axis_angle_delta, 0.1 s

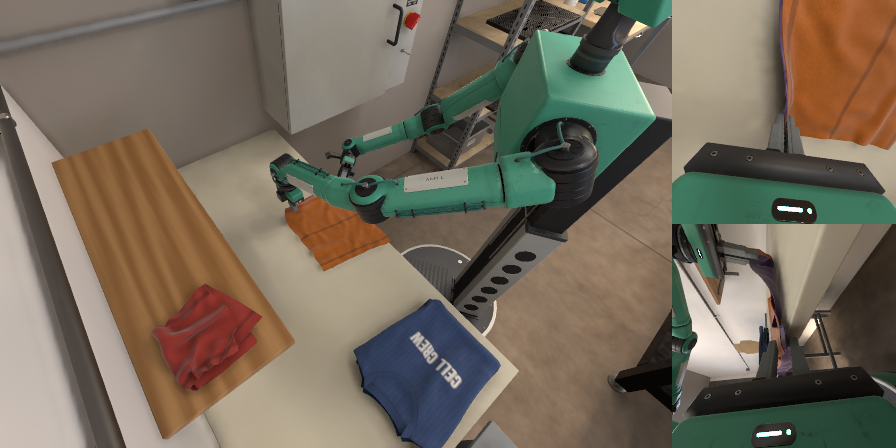R 599 -64 787, -4 98 -17, 22 -16 -96, 18. L 725 139 830, -10 -1 -99, -82 57 8, 3. Base. Camera 405 824 1776, 13 -57 -81, -96 -29 5

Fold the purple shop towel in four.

right position: 0.1 0.2 0.0; rotation: -0.07 -1.00 -0.03 0.1; gripper: 1.5
left position: 0.0 0.0 0.0; gripper: 0.0
base: 0.0 0.0 0.0
